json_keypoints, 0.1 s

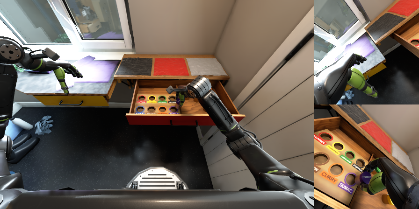R 497 -127 96, 1 1 -100, 100 5 1, 33, tips 16 22 124, 24 69 125, 7 70 125, -10 43 56, -22 42 51. L 480 383 239, 0 0 -100, -100 0 0, 96, tips 15 12 123, 21 -106 124, 4 -106 125, -13 -107 122, -28 -104 102. Base. Head 0 50. Camera 98 1 543, 64 0 -77, 0 -100 0
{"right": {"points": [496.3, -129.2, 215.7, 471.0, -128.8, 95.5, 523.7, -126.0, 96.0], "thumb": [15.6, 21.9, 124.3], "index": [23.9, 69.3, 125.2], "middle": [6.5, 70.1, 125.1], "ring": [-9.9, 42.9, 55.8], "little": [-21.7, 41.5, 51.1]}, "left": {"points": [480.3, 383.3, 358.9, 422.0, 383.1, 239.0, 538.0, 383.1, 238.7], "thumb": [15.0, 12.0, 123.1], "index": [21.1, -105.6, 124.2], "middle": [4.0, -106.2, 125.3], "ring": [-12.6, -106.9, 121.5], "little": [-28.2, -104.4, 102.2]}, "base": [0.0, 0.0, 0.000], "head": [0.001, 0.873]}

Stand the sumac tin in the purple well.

{"right": {"points": [491.2, -107.1, 208.8, 473.3, -106.9, 88.6, 511.0, -104.2, 88.9], "thumb": [17.1, 39.7, 120.3], "index": [22.8, 60.7, 123.3], "middle": [6.3, 61.5, 122.4], "ring": [-10.0, 43.4, 55.5], "little": [-21.3, 41.5, 51.1]}, "left": {"points": [480.3, 383.2, 358.8, 422.2, 383.0, 238.8, 538.2, 383.1, 238.7]}, "base": [0.0, -0.1, 0.000], "head": [0.004, 0.872]}
